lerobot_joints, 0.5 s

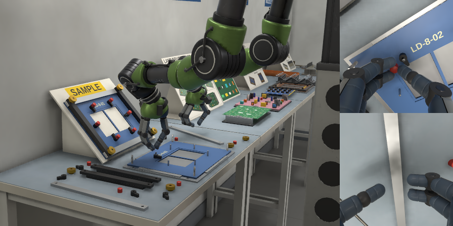R joints 10 4 77 -38 -91 -73, 444 -353 34, 1 2 -100, 40 91 2, 29, tips 0 -24 130, 12 22 130, -12 22 130. L joints -22 7 76 38 -93 75, 429 7 53, 0 1 -100, -59 -81 -1, 2, tips 0 10 146, 12 -9 147, -12 -9 147. Torso joints 788. Base. Camera -227 1228 468, 43 -88 -22, -89 -45 3
{"right_j1.pos": 10.2, "right_j2.pos": 3.9, "right_j3.pos": 76.7, "right_j4.pos": -37.7, "right_j5.pos": -90.8, "right_j6.pos": -73.2, "right_grip.pos": 23, "right_thumb_x.pos": 0.0, "right_thumb_y.pos": -23.7, "right_thumb_z.pos": 129.7, "right_index_x.pos": 11.5, "right_index_y.pos": 22.2, "right_index_z.pos": 130.3, "right_middle_x.pos": -11.5, "right_middle_y.pos": 22.2, "right_middle_z.pos": 130.3, "left_j1.pos": -22.3, "left_j2.pos": 7.0, "left_j3.pos": 76.1, "left_j4.pos": 38.1, "left_j5.pos": -93.2, "left_j6.pos": 75.2, "left_grip.pos": 2, "left_thumb_x.pos": 0.0, "left_thumb_y.pos": 10.2, "left_thumb_z.pos": 145.8, "left_index_x.pos": 11.5, "left_index_y.pos": -9.2, "left_index_z.pos": 146.9, "left_middle_x.pos": -11.5, "left_middle_y.pos": -9.4, "left_middle_z.pos": 147.2, "t1.pos": 788.4, "forward.pos": 0.0, "left.pos": 0.0, "turn_left.pos": 0.0}

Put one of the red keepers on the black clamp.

{"right_j1.pos": 10.2, "right_j2.pos": 3.9, "right_j3.pos": 76.7, "right_j4.pos": -37.7, "right_j5.pos": -90.8, "right_j6.pos": -73.3, "right_grip.pos": 23, "right_thumb_x.pos": 0.0, "right_thumb_y.pos": -23.9, "right_thumb_z.pos": 129.8, "right_index_x.pos": 11.5, "right_index_y.pos": 22.9, "right_index_z.pos": 130.4, "right_middle_x.pos": -11.5, "right_middle_y.pos": 22.9, "right_middle_z.pos": 130.4, "left_j1.pos": -23.1, "left_j2.pos": 8.1, "left_j3.pos": 74.3, "left_j4.pos": 38.5, "left_j5.pos": -93.2, "left_j6.pos": 74.1, "left_grip.pos": 0, "left_thumb_x.pos": 0.0, "left_thumb_y.pos": 5.6, "left_thumb_z.pos": 143.9, "left_index_x.pos": 11.5, "left_index_y.pos": -5.7, "left_index_z.pos": 145.3, "left_middle_x.pos": -11.5, "left_middle_y.pos": -5.5, "left_middle_z.pos": 145.1, "t1.pos": 788.4, "forward.pos": 0.0, "left.pos": 0.0, "turn_left.pos": 0.0}
